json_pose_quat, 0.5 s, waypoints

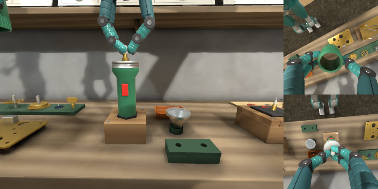R 446 27 185, -1 1 -100, 5 100 1, 0, tips 0 -8 145, 12 8 146, -12 7 146. L 402 239 248, 0 0 -100, 52 85 0, 51, tips 0 34 145, 12 -33 147, -12 -33 147. Base. Head 0 14. Camera 188 0 154, 97 0 -24, 0 -100 0
{"right": {"position": [0.446, 0.027, 0.185], "rotation": [0.004, -0.027, -1.000, -0.006], "gripper": 0.000, "thumb": [0.000, -0.008, 0.145], "index": [0.012, 0.008, 0.146], "middle": [-0.012, 0.007, 0.146]}, "left": {"position": [0.402, 0.239, 0.248], "rotation": [0.000, -0.272, -0.962, 0.000], "gripper": 0.051, "thumb": [0.000, 0.034, 0.145], "index": [0.012, -0.033, 0.147], "middle": [-0.012, -0.033, 0.147]}, "base": [0.000, 0.000, 0.000], "head": [-0.001, 0.244]}

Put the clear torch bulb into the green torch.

{"right": {"position": [0.442, 0.030, 0.185], "rotation": [0.006, -0.573, -0.820, -0.005], "thumb": [0.000, -0.003, 0.142], "index": [0.012, 0.004, 0.144], "middle": [-0.012, 0.002, 0.144]}, "left": {"position": [0.401, 0.239, 0.248], "gripper": 0.036, "thumb": [0.000, 0.012, 0.140], "index": [0.012, -0.015, 0.142], "middle": [-0.012, -0.016, 0.143]}}
